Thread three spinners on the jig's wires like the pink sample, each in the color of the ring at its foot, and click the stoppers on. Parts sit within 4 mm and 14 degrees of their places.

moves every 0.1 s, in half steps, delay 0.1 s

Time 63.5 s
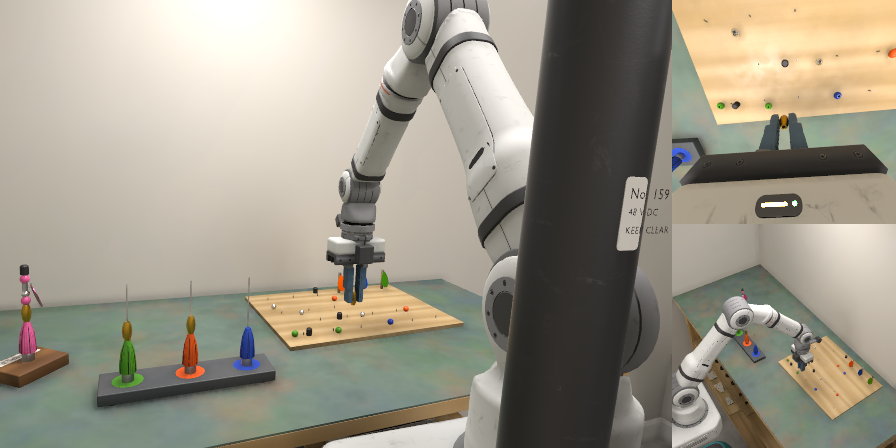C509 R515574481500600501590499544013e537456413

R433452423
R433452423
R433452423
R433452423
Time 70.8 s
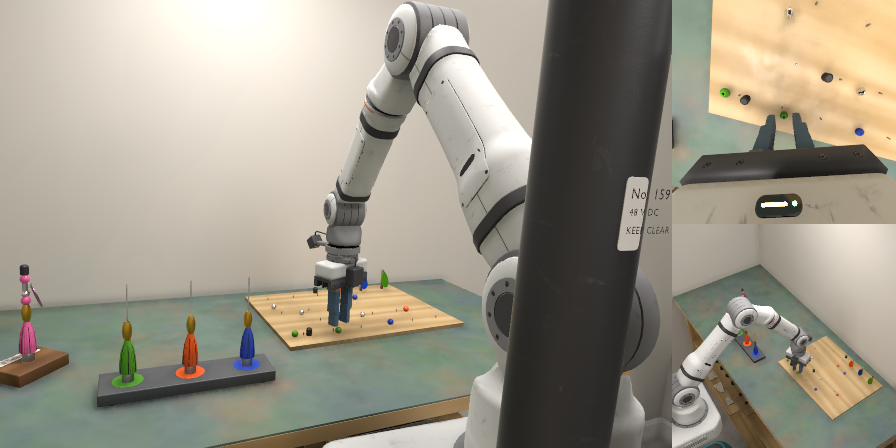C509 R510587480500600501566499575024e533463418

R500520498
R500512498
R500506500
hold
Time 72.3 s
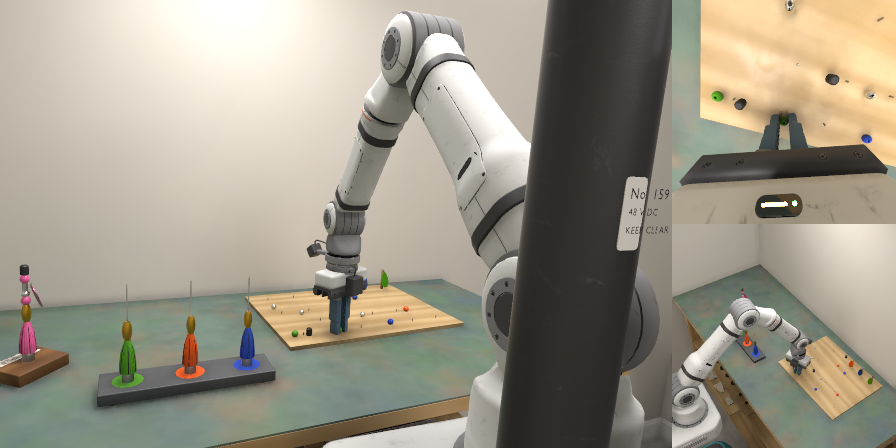C509 R510591480500600501566499575013e532465420

R472432476
R451426459500502500500
R433432443
R425444435500504500500
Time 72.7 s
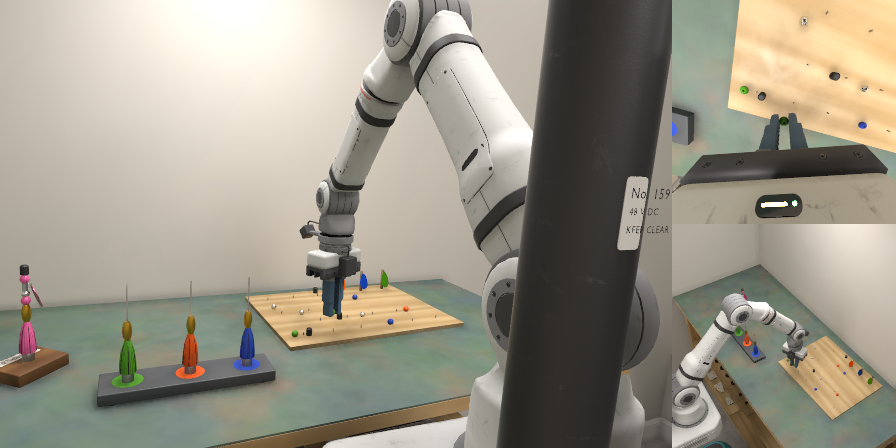C509 R504579476500600501566499575013e531458412

R419456433498506500500
R417460431
R417460429500504502500
R417458429500504502500
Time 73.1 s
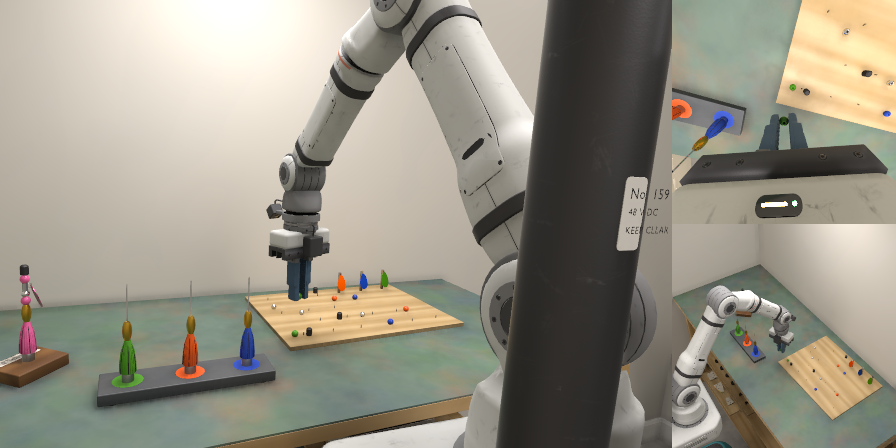C509 R487568462500600501569499573013e526451400

R417460431498506500500
R417460431498506500500
R417460431
R417458429500504502500
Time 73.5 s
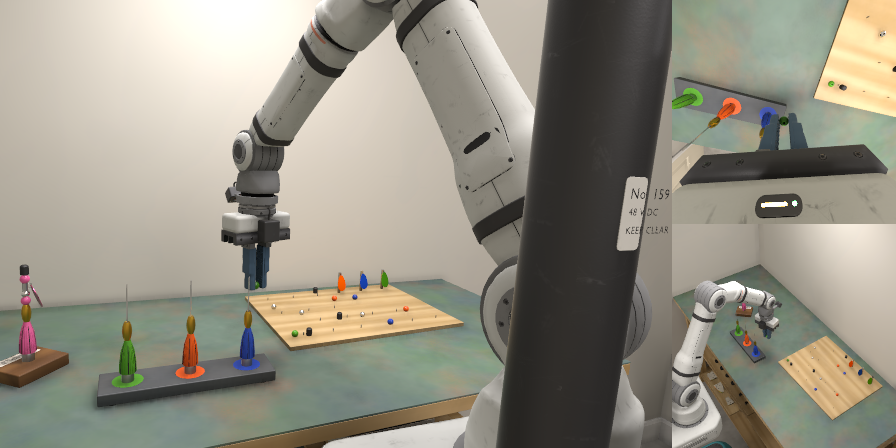C509 R469560447500600501571499570013e521448390

R417460431500506500500
R417462431
R417462431498504500500
R417462431498504502500
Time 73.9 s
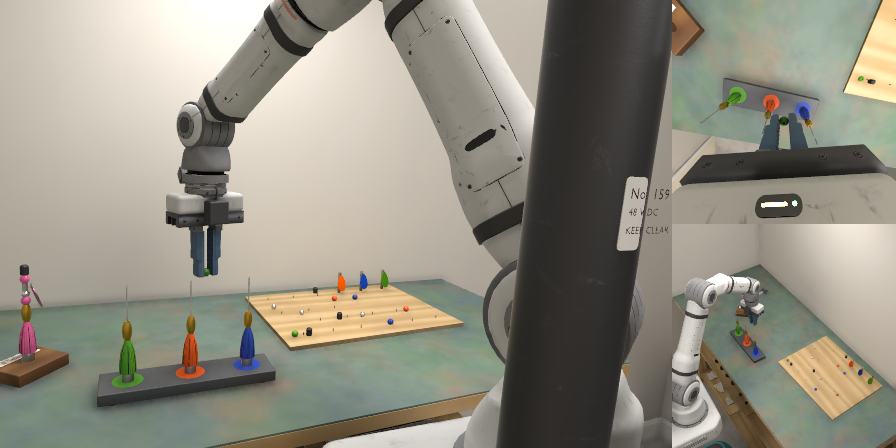C509 R452551432500600501574499568013e516447382

R417470431
R423484435500502500500
R447508455
R472528476
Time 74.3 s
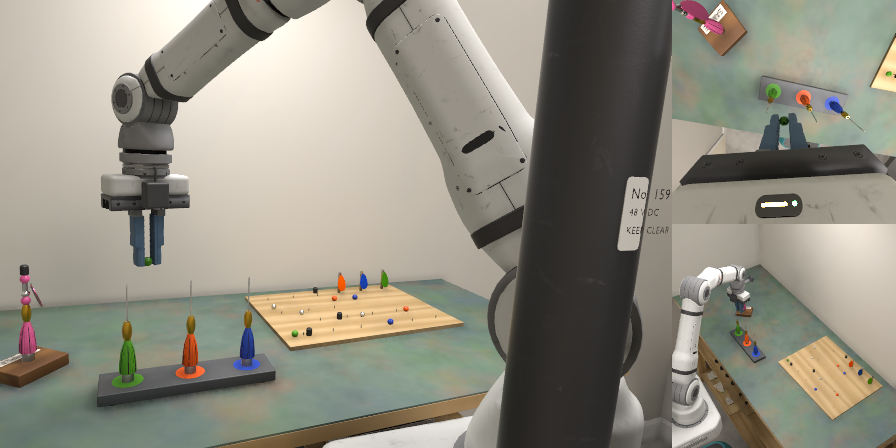C509 R434545418500600501575499566013e509449377

R490524492
R498510498
hold
hold
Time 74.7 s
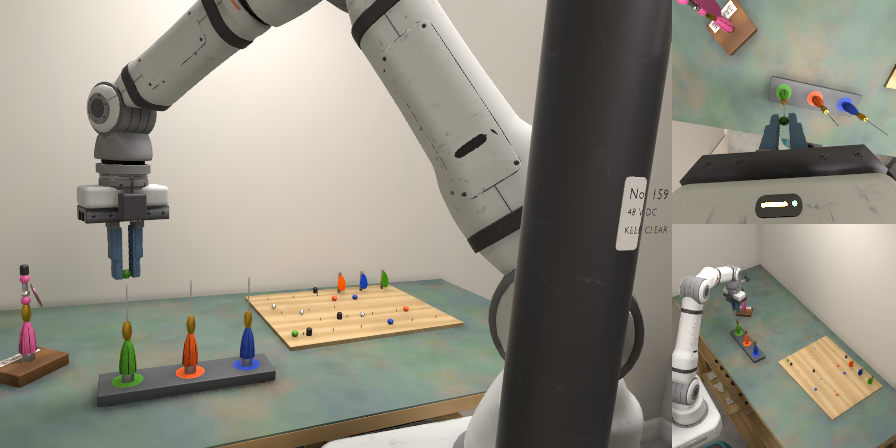C509 R430549415500600500575500566013e506451377

hold
hold
R500506500
R500512500
R500516500
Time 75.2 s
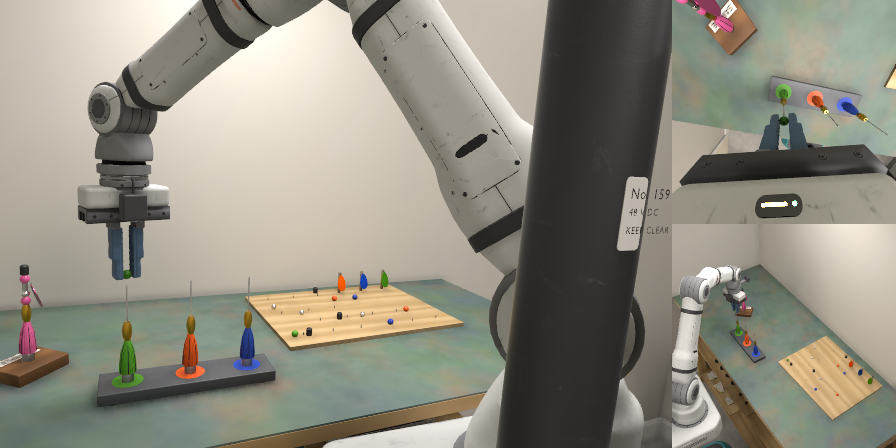C509 R430550415500600500575500566013e506451377

R500516500
R500518500
R502526500
R502540500
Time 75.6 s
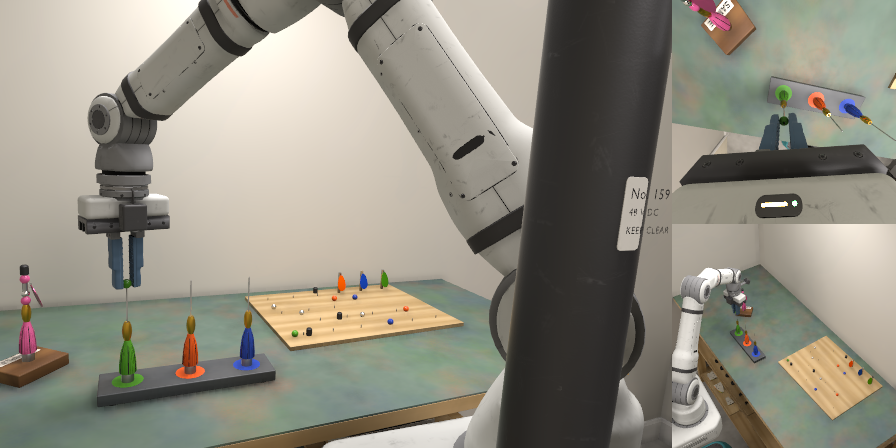C509 R430553415500600500575500566013e504452378

R500550500
R500544500
R500532500
R500520498
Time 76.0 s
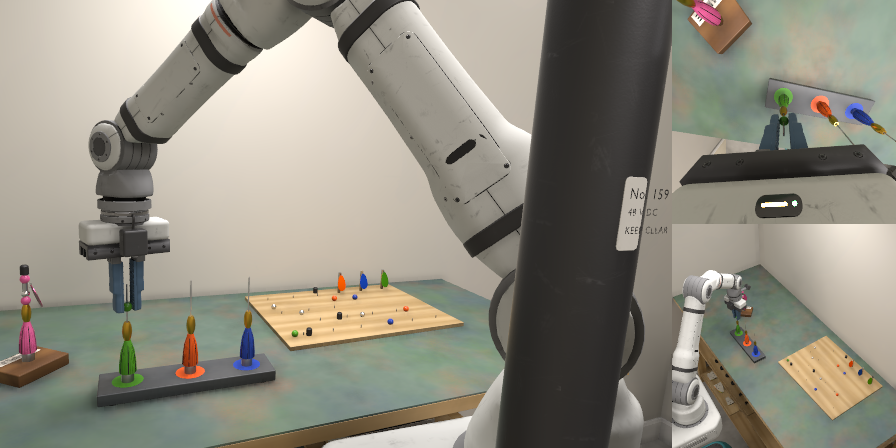C509 R430562415500600500575500566013e501455379

R500512498
R500504500
hold
hold
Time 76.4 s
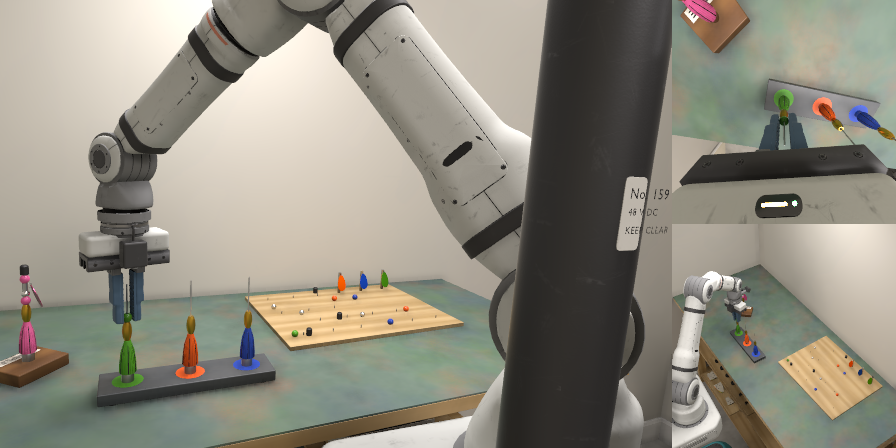C509 R431566414500600500575500566013e500456380

hold
R500500500500500500511
hold
hold
hold
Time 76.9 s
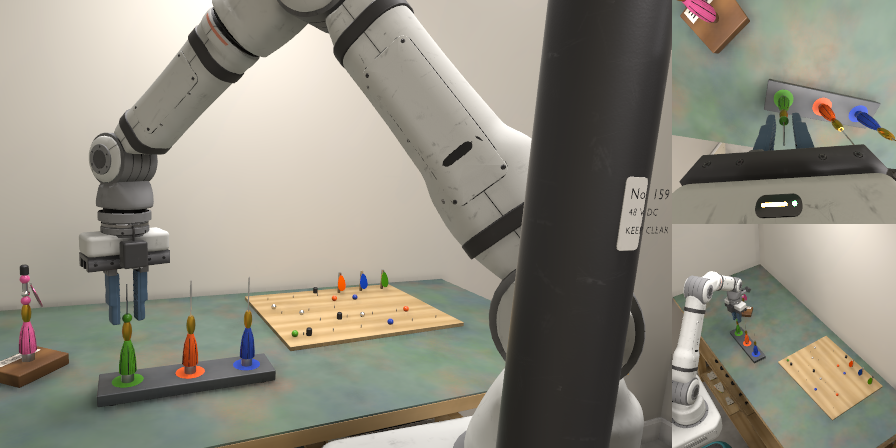C509 R430566415500600500575500566024e500456380

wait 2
R500476500
R500448500
R502418500
R504404504
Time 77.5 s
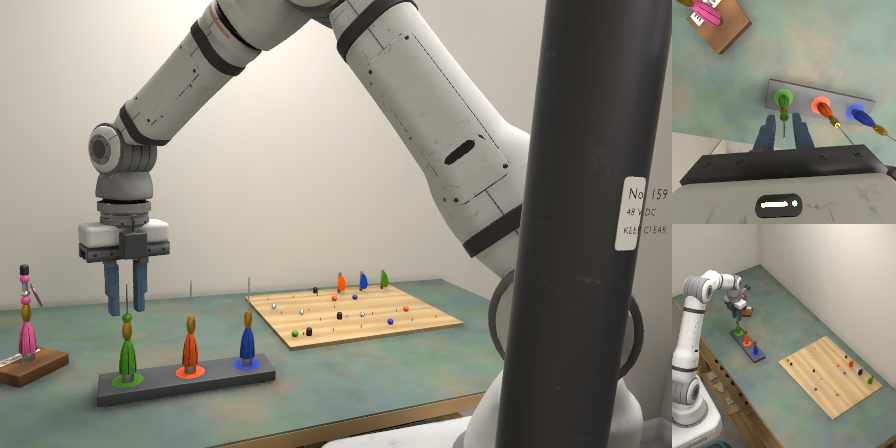C509 R430560415500600500575500566024e502454379

R510398518
R522404536500502500500
R539430559500504500500
R551462579498504500500
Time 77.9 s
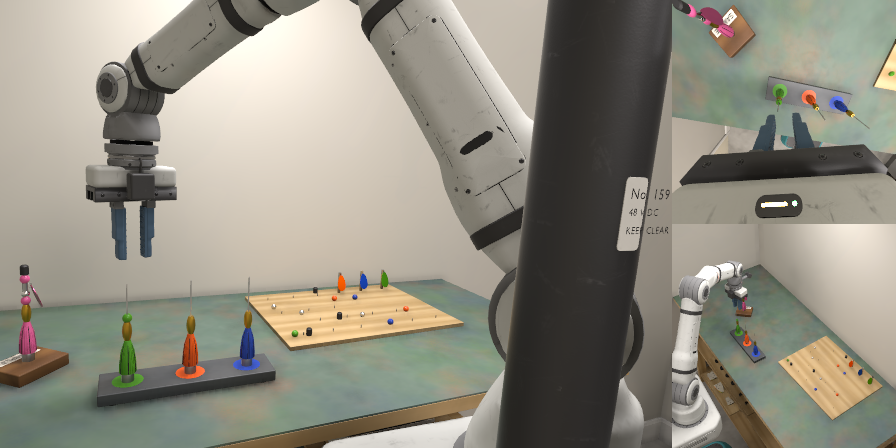C509 R433540418500600501576500565024e510449377

R557492591498506500500
R559514593500506500500
R559528591502506498500
R557534591502506498500
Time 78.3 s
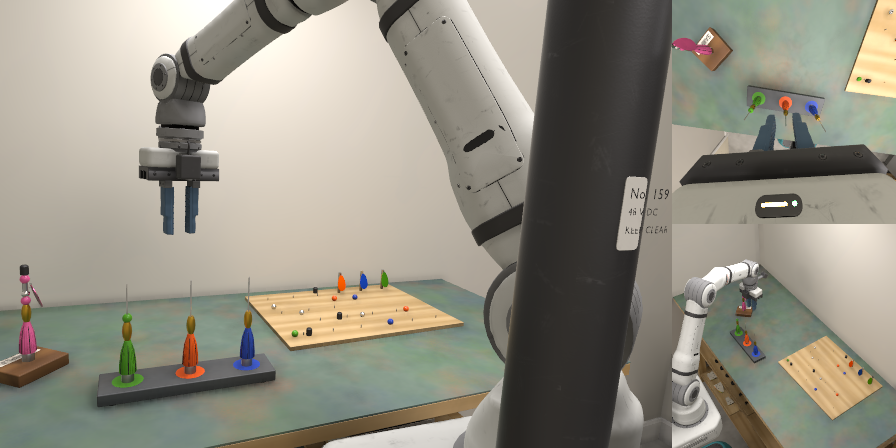C509 R445536436499600500578501562024e515448383

R555538591500506500500
R557540589500508500500
R557538589502508500500
R557538587502506500500
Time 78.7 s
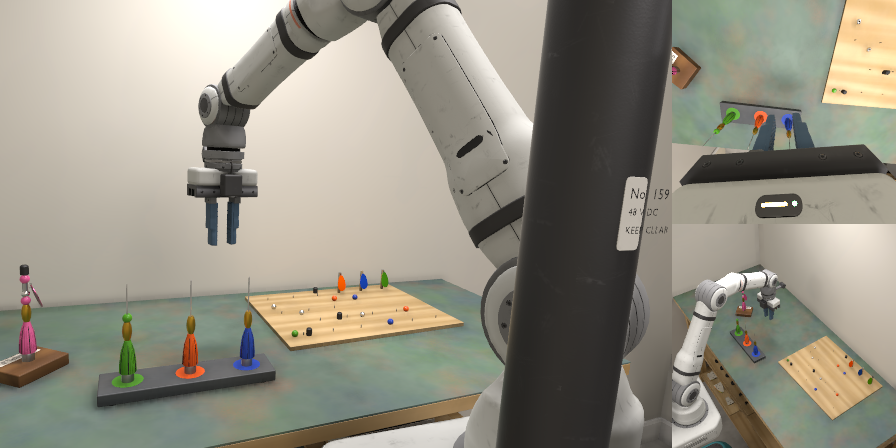C509 R457544456500600500581500558024e517451393

R557538587500506500500
R557538589500506500500
R557540589502506500500
R557540589502506500500
